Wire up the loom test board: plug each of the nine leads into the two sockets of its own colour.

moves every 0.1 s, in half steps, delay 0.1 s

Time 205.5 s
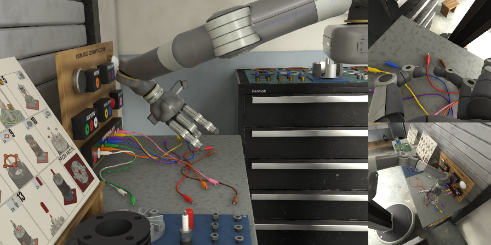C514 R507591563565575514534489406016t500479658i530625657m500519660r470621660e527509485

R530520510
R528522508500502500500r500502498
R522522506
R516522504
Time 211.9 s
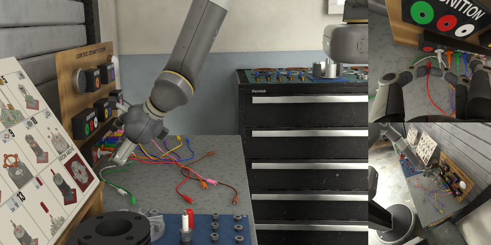C514 R450585509438571534509464593002t500485660i530594676m500510661r470594676e539453460

R476504502
R488502502
hold
R500500502498500500500
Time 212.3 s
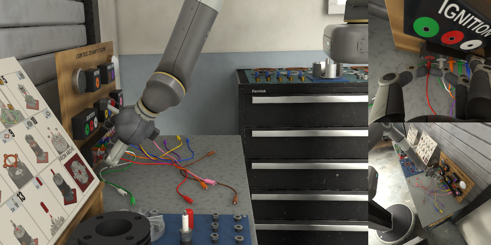C514 R446586510437571532507464593002t500485660i530594676m500510661r470594676e537453463

hold
hold
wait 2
R498500500
R494502502
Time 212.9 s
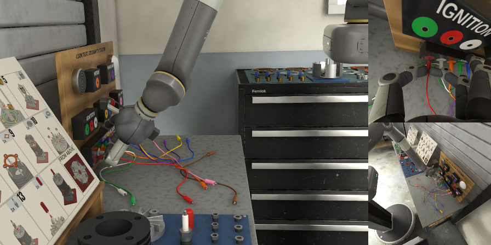C514 R446586510437571531507465593002t500485660i530594676m500510661r470594676e536453464

R492502502t500526475
R492500502
R494498500
R492498500
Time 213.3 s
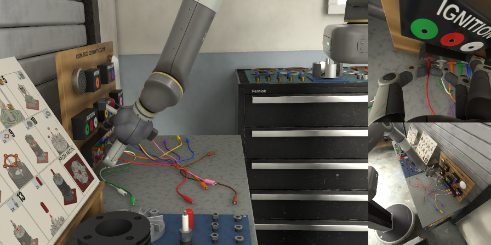C514 R445586510437571532507465593002t500485660i530594676m500510661r470594676e536454464

R492498500
R492498502
hold
hold
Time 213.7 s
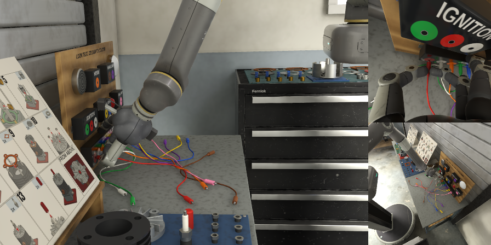C514 R445586510437571532507465593002t500485660i530594676m500510661r470594676e536454464

hold
R492498500t500526475m500467478
R490498502
hold
R492498502m500465474
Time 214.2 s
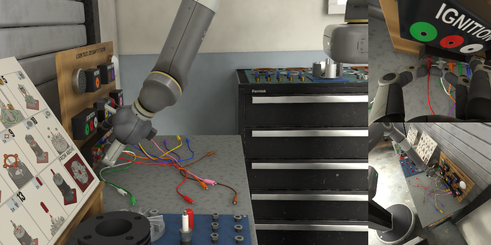C514 R444586510437571532507465593001t500487658i530594676m500512664r470594676e536454464

R494498498t500522481m500463470
Rt500511496i500501500m500473478r500501500
Rt500513495i500504499m500471476r500504499
Rt500518490i500502499m500462465r500503499
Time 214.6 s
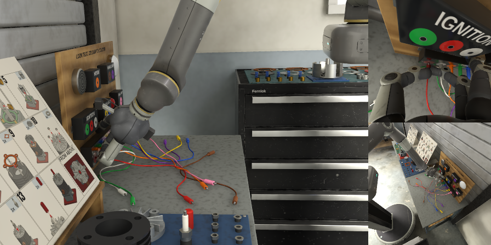C514 R443586510437571532507465593000t500492653i530595676m500509663r470595676e536454464

Rt500512495i500502499m500473479
Rt500511495i500503498m500475481r500503499
Rt500519487i500501500m500462465r500501500
Rt500510495i500494503m500476482r500494503
Rt500514491i500491504m500469474r500491504
Rt500503498i500491504m500486489r500491504
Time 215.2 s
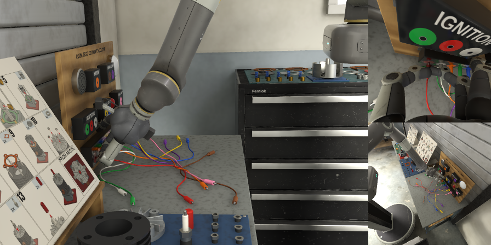C514 R443586510437571531507465593000t500493655i530594677m500509663r470594677e536454464

Rt500507496i500491503m500479484r500491504
Rt500500499i500491503m500491492r500491503
Ri500491503m500490493r500492503
Rt500497502i500497501m500497496r500498500
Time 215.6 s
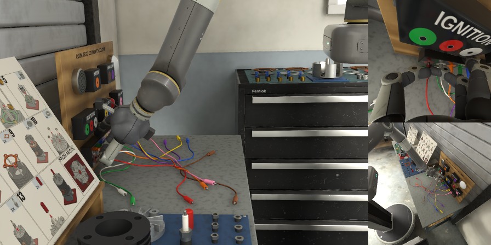C514 R443586510437571531507465593000t500491655i530584680m500509662r470584681e536454464

Ri500511496r500510496
R498496500t500498502i500519493r500518492
R496492498t500498501i500519492m500498497r500517492
Rt500495501i500517491m500502498r500517491
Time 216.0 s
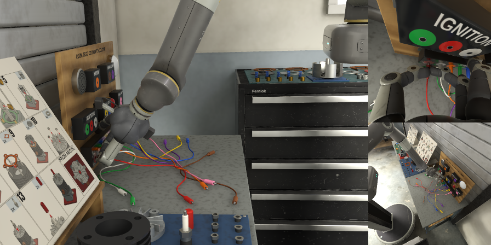C514 R443585510437571531507465593000t500489656i530599675m500509661r470598675e536454464

Rt500490502i500520487m500508499r500520488
Rt500488502i500519486m500512500r500518489
Rt500491501i500515489r500515489
Ri500509493m500505500r500510492
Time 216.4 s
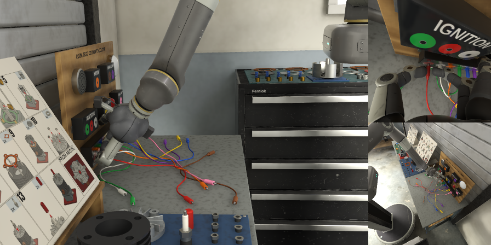C514 R443585510437571531507465593016t500479657i530617663m500519660r470620662e536454464

Rt500499500i500509493
Ri500509493
Ri500509492
Ri500509492m500499500
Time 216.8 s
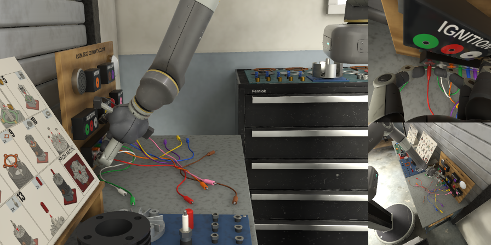C514 R443585509437571531506464593019t500478657i530620661m500520660r470624657e536454464

R502500508502504502500i500507494m500500499
R504510508510510508500t500504499i500503497m500493497r500499501
R506518508518514512500t500510496i500500499m500485492r500495504e547596405
R504516506518514514500t500514492i500494504m500478487r500492507e555606409
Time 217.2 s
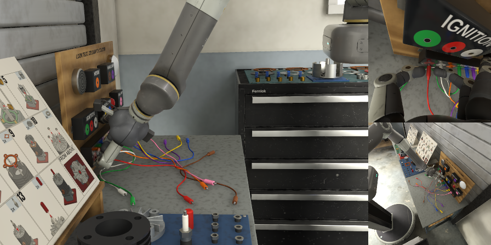C514 R443587511436566540513458590010t500481657i530621660m500514657r470623658e541464452

R500508502512508510500t500520488m500472481r500492507
R498504502508504508500t500520488i500492506m500472481r500492506
R498504502508504506500t500521487i500492505r500492506e539566461
R500506500510506504500t500518490i500492505m500476485r500493505
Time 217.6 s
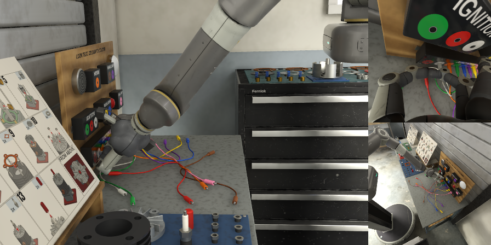C514 R443588511434559548520452586000t500488654i530612666m500506654r470613667e550480441

R500504498508504506500t500498504i500513490m500504506r500508494
R498500490t500501504m500501506r500513489
R500502500504502502500t500502503r500513489
Rt500505498i500503497m500494498r500505495e454434525
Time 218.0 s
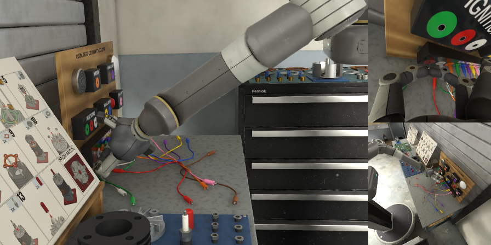C514 R443589511434555551523450584000t500487659i530623658m500508659r470622660e564503433

Rt500515490i500494505m500479486r500496503e424378533
R498498504t500513491i500493506m500482488r500492506
Rt500508495i500492506m500489494r500492506e408354535
Rt500503498i500492506m500496498r500492506e410352533
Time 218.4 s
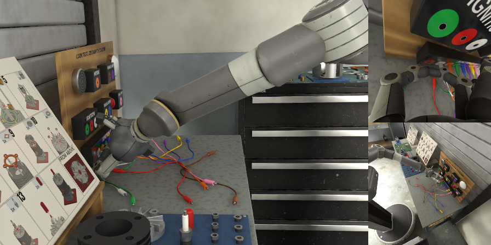C514 R443589511434555552523449583000t500489658i530618663m500506658r470616663e566506433

Rt500500499i500492506m500501500r500492505e410354533
Rt500499499i500492505m500501500r500492505e412354533
Ri500492505r500493504e410354533
Ri500495503r500497503
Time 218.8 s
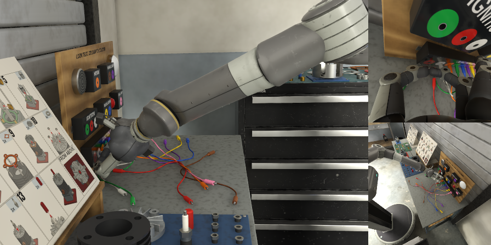C514 R443589511434555552523449583000t500487658i530608669m500508659r470608669e566506433

Rt500501499i500500501r500500501
R500498500i500503499r500502499
R498494500i500503498r500502499
R498492498t500501499i500503498m500501500r500503498
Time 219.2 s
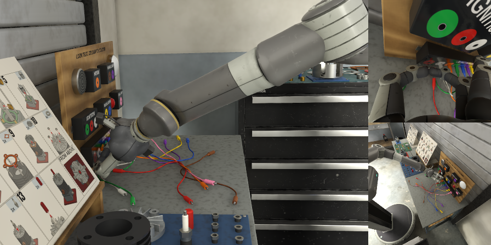C514 R442589511434555552523449583000t500487658i530609670m500508659r470608669e566506433

R498496500t500497500i500508494m500505501r500509494
Rt500492500i500513490m500510501r500513490
Rt500491500i500513490m500511501r500514489
Ri500510492m500508501
